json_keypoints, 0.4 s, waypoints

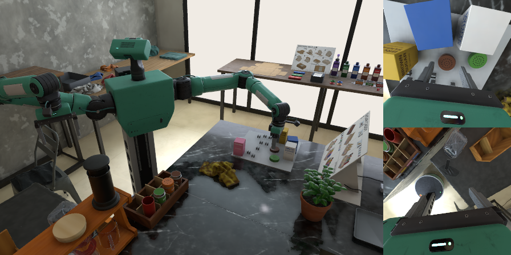R 384 -428 356, 0 0 -100, 0 -100 0, 110. L 518 587 54, 0 -1 -100, 50 -86 0, 65. Base. Camera 1383 -400 863, -77 41 -49, 49 87 -3
{"right": {"points": [384.1, -427.5, 475.8, 383.9, -362.5, 355.8, 383.9, -492.5, 355.8]}, "left": {"points": [518.4, 587.5, 174.2, 539.5, 550.0, 54.4, 496.8, 623.4, 54.0]}, "base": [0.0, 0.0, 0.000]}

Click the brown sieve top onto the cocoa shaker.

{"right": {"points": [384.1, -427.7, 475.6, 383.8, -362.7, 355.6, 383.8, -492.7, 355.6]}, "left": {"points": [518.5, 587.8, 142.4, 539.9, 550.3, 22.6, 497.2, 623.7, 22.1]}, "base": [0.0, -0.1, 0.000]}
